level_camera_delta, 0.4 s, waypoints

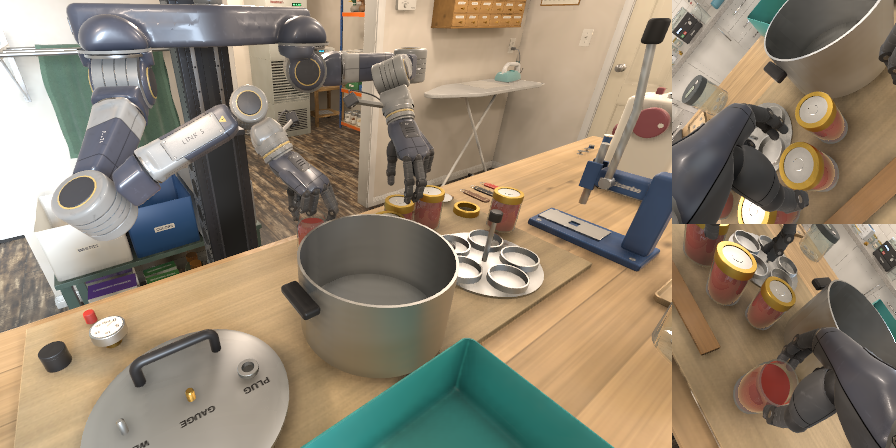R -48 351 626, 0 100 0, 90 0 -44, 51, tips 15 13 125, 24 80 125, 6 79 125, -10 43 56, -22 42 50. L 139 315 695, 0 100 1, -33 -1 94, 74, tips 15 -2 124, 23 -91 125, 6 -91 125, -10 -41 66, -21 -39 60. Base. Camera 450, 0 50 86, 100 0 0

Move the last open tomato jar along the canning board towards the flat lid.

R501489500500498500509t500495500i500506500m500506500r500499500l500500500 L500500500500500500501t500500500i500500500m500500500r500500499l499500500 B500500500
